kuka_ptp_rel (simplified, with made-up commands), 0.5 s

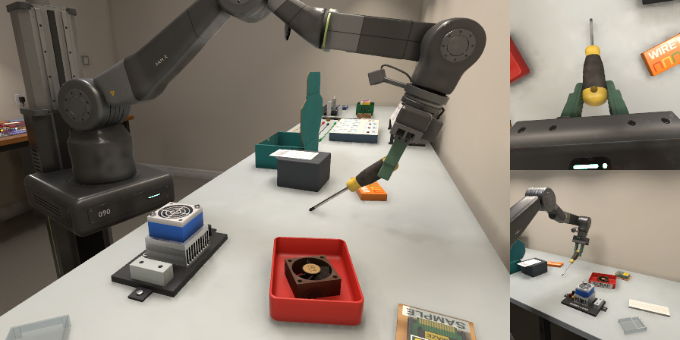R joints -24 67 32 4 100 13, 677 223 912, -32 -6 -94, -19 98 0, 32. Torso joints 438. Camera 853 -383 1089, -60 75 -29, 78 63 -1

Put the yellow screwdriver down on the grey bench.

PTP_REL {A1 -0.01, A2 0.60, A3 2.30, A4 -1.10, A5 -8.19, A6 -0.26}
GRIP(29.9)
